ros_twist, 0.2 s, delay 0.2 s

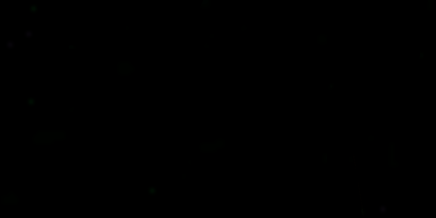R 522 -392 1081, 31 -48 -82, -25 -87 42, 80. L 335 -39 981, 0 0 -100, 0 -100 0, 80. Base. Camera 717 794 1404, -36 -89 -29, -93 37 2

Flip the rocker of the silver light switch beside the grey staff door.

finished: true
